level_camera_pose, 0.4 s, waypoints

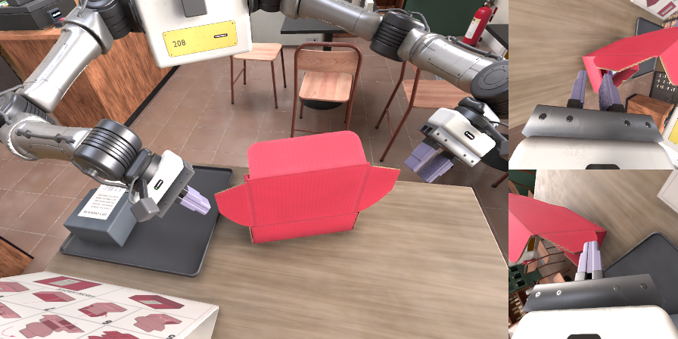R -129 380 283, 68 72 -11, -64 52 -56, 0. L 281 381 341, -63 72 -29, -77 -53 36, 24. Camera 1434, -6 72 69, 100 8 0
R468595321568572489436552444000 L570595335437572471423447536024

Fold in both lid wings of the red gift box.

R468595321568572488435552445000 L568595334437572471423448537000
